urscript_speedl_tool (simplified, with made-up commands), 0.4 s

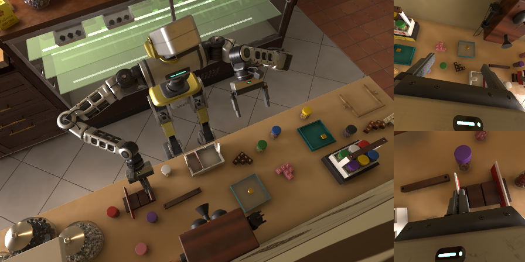R -289 1087 277, 26 76 -60, -92 -1 -40, 2. L 161 818 514, 25 70 -67, -94 0 -34, 110. Base. Camera 1165, -6 89 46, 100 7 0

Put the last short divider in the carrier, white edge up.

right: speedl(in_tool([0.064, -0.183, -0.118, 0.00, -0.05, 0.02]), a=5)
right: rq_move(254)
left: speedl(in_tool([0.000, 0.000, 0.000, 0.00, 0.00, 0.00]), a=5)
left: rq_move(0)
set_base([0.000, 0.000, 0.000])
